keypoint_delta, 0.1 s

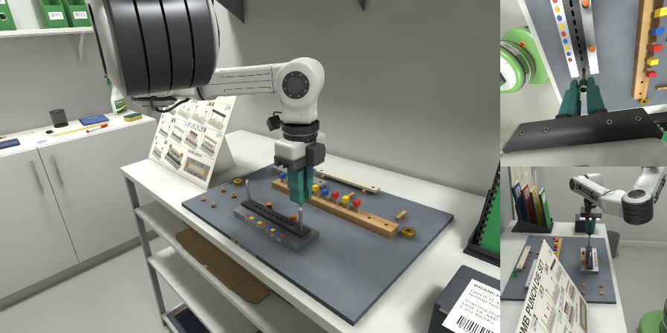R 80 310 558, 0 100 0, 76 0 65, 16. Base. Camera 443, -3 40 92, 100 7 0

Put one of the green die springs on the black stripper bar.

R502502498508501514484501494
